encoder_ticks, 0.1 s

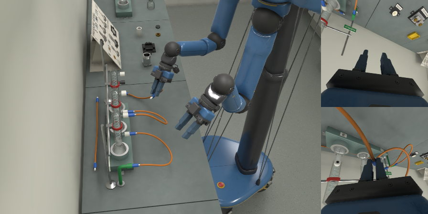R joints -33 6 106 7 -77 -11, 493 82 1036, 41 41 -82, -70 72 1, 13. L joints 48 13 134 18 -104 -14, 442 515 1234, 65 27 -71, -38 93 0, 38. Torso joints 828. Base. Camera 643 1377 2213, -10 -71 -70, -99 12 1
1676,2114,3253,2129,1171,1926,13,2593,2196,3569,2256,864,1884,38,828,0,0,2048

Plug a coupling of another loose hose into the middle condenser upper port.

1627,2153,3247,2041,1145,2067,0,2593,2196,3568,2257,864,1884,38,828,0,0,2048
